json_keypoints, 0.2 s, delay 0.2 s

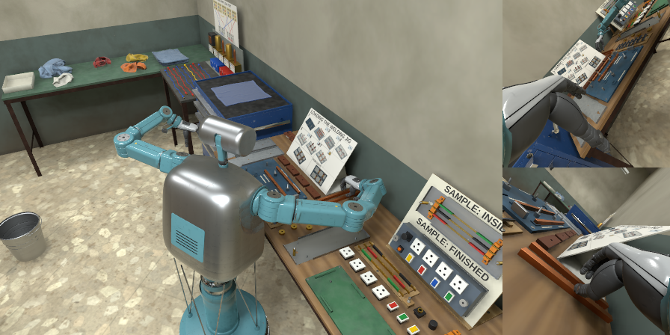R 613 -315 48, 19 35 -92, 43 81 40, 22, tips 15 28 124, 21 65 125, 4 66 125. L 386 439 180, 15 -21 -97, -56 79 -26, 96, tips 15 12 123, 21 -106 124, 4 -106 125. Base. Camera -764 -845 1198, 64 51 -57, 61 -79 -4
{"right": {"points": [590.8, -357.5, 158.5, 604.0, -332.2, 40.1, 622.0, -298.2, 56.8], "thumb": [15.5, 28.5, 124.3], "index": [20.8, 65.3, 125.3], "middle": [4.2, 65.5, 124.9]}, "left": {"points": [368.0, 464.7, 296.4, 353.2, 485.1, 165.5, 418.0, 393.6, 195.4], "thumb": [15.2, 12.0, 123.1], "index": [21.2, -105.7, 124.2], "middle": [4.1, -106.2, 125.3]}, "base": [0.0, 0.0, 0.000]}

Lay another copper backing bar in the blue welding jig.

{"right": {"points": [591.2, -357.3, 149.7, 604.6, -332.6, 31.1, 622.7, -298.6, 47.7], "thumb": [15.4, 28.5, 124.3], "index": [20.8, 65.2, 125.3], "middle": [4.2, 65.6, 124.9]}, "left": {"points": [368.1, 464.7, 296.3, 353.3, 485.0, 165.4, 418.1, 393.6, 195.3]}, "base": [-0.1, 0.0, 0.000]}
